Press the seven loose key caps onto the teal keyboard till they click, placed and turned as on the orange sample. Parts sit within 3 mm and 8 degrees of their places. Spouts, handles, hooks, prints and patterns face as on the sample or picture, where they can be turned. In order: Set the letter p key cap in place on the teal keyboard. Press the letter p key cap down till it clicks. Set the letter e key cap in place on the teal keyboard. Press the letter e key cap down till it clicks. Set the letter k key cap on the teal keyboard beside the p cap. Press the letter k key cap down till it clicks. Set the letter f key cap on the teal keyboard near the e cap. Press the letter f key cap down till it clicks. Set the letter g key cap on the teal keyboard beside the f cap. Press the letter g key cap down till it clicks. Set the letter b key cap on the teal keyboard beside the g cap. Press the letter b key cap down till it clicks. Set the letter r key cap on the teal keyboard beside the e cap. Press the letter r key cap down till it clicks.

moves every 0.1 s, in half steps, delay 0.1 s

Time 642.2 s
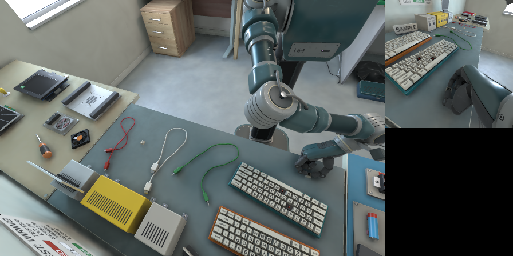C553 R579657305484588455406500533003t518532607i518557608m507543574r490540566l479539559e539588327

Rt500503500i500498500r500501498l500500498
R500496502
R498484500t500502500m500500499
R492466497498502502500r500500499e491470495
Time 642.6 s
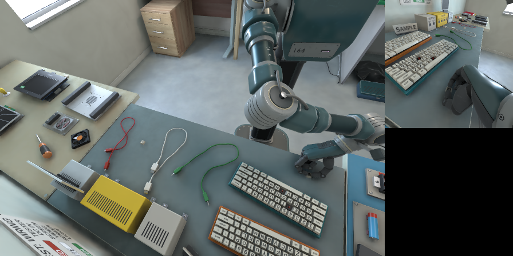C553 R579656305484588455406500533003t518533607i518557608m507543571r490541563l479539557e538587327

R471446486496508501500e481444492
R447434473496516501500e465428494
R420446460498522502500e454418498
R407468452498526500500e455420502
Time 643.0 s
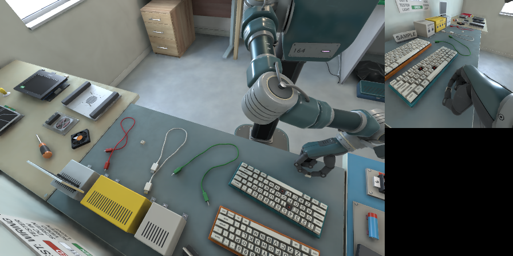C553 R572646301480587454408500540002t518533607i518557609m507543571r490541563l479539557e532574326

R409496452500526500500e459450507
R426512460502522498500
R453524476504514499500
R475524489504508499500
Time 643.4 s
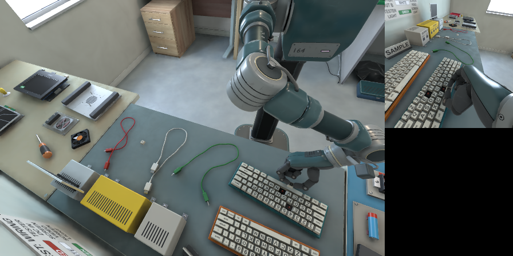C553 R555645292473587459416500554002t518533607i518557609m507543571r490541563l479539557e525569327

R492514497
hold
hold
hold
hold
